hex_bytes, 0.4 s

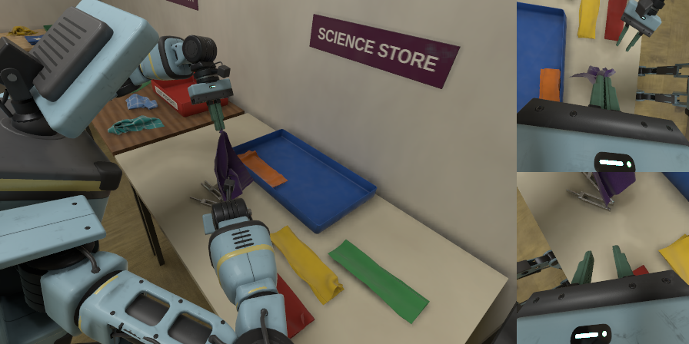R -82 616 548, -16 79 60, 96 0 27, 35. L -101 406 729, 25 87 -42, -86 0 -51, 2. Base. Camera 714, 1 62 79, 100 -2 0

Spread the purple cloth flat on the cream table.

84282F7857D7A1C83EAF58B180C6C28009497E8FFF800800800
